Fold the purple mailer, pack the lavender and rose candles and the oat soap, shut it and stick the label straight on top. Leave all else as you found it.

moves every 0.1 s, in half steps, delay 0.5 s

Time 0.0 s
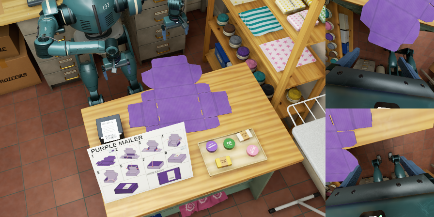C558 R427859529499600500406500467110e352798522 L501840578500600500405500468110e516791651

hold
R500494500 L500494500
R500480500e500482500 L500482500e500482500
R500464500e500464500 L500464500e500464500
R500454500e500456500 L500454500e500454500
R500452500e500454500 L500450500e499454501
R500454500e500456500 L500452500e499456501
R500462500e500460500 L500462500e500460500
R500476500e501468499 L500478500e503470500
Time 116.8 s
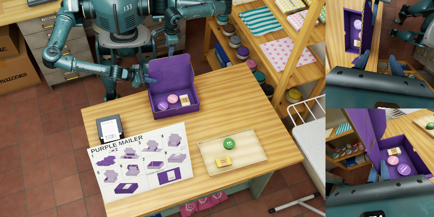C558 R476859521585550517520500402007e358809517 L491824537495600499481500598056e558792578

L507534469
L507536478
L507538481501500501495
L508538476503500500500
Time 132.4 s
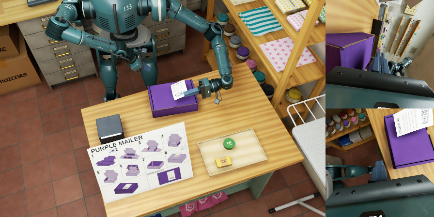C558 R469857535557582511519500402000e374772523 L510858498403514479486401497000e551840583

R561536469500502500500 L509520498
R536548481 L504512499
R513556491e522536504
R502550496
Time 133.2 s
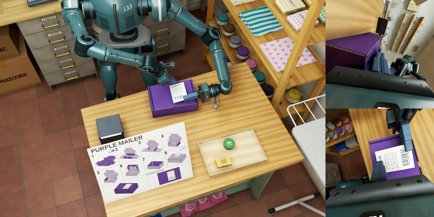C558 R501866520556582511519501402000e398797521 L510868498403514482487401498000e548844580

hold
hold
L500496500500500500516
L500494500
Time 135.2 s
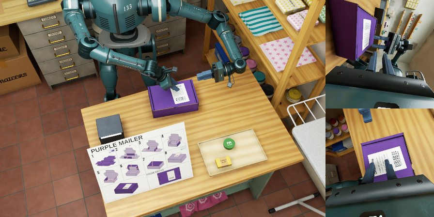C558 R503867513556582510519500402029e401801522 L528853520403514482486401498017e556835600

R499528499e503510503
R499526501
R500514500
R500516500501500501500
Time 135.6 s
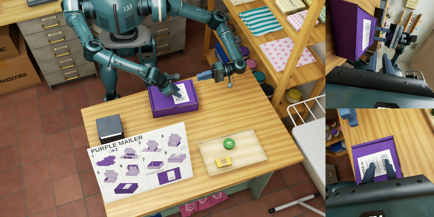C558 R506868506556582511519500402029e405807524 L528853519403514482486401498017e556835599

R500518500507500505500 L501502499501500501500
R501518501512500505500
R504516504517498504500e518550516
R498522504518500505500e515568519
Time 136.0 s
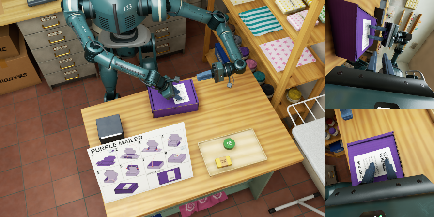C558 R506873506557582511519500402029e406809524 L527853519403514482486401498017e556835599

R497524503e511548515
hold
R497526503504500504500
hold
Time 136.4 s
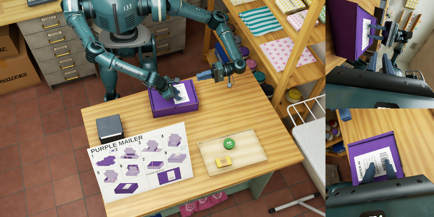C558 R506873505556581515518505402029e407811525 L527853520403514482487401497017e556835599

hold
hold
hold
L504502496
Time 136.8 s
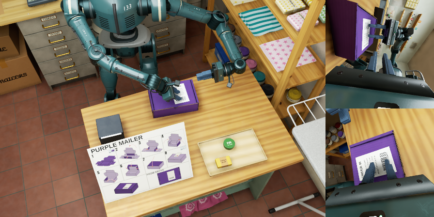C558 R506872505556580520518511402029e408819527 L527853520403514482486401497017e556835599

hold
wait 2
R484486503504498504540 L509494498500500500540
R466450504504498504540 L513486499500500500540
R442432507503500503540 L513480502500500500540
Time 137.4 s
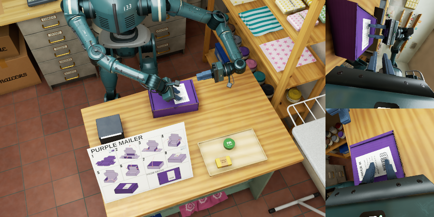C558 R506872505556580520518512402029e408819527 L527853520403514482486401498017e556835599

R419444514501500501532 L511480503500500500540
R410460517e394470466 L513482502500500500535
R409468515 L514484501
R407468516 L513484502
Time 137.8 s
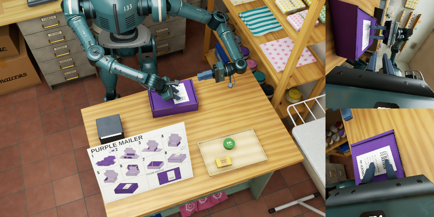C558 R504870506555581521519513403034e407819526 L529852519403514482487401497022e556835599

R406468518 L513482502
R406470518e404480501 L513482502
R413472517e409478507 L513484502
R446482511 L507490502
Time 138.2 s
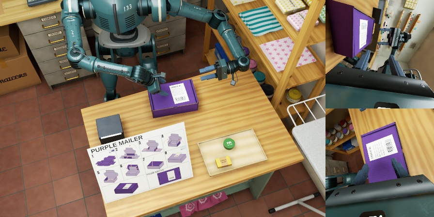C558 R486859508554581521518513403070e387812518 L532848520403514482487401498058e557833599

L503496500
hold
R503500500500500500500
hold
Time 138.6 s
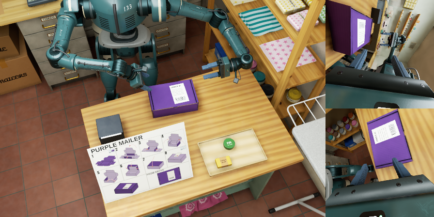C558 R466852512554581522518514403070e364807516 L534844520403514482486401497071e558831599

hold
hold
L499500501
hold
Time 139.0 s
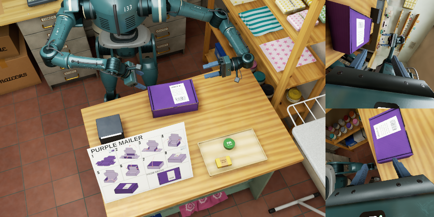C558 R461850513554581522519514403070e358806517 L535843520403514482487401497071e558830599

hold
hold
hold
hold
hold
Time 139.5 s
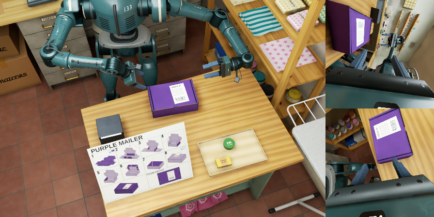C558 R461850513554581522518514403070e358806517 L535843521403514482487401498071e558830599

hold
hold
hold
hold
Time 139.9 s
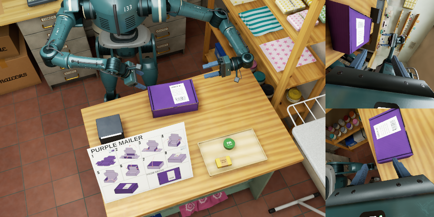C558 R461850513554581522518514403070e358806517 L535843521403514482486401498071e558830599

hold
hold
hold
hold
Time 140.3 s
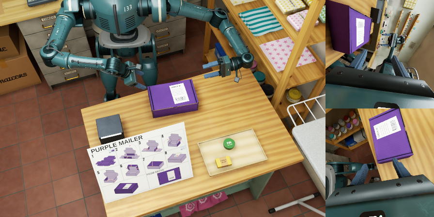C558 R461850513554581522518514403070e358806517 L535843521403514482486401498071e558830599

done
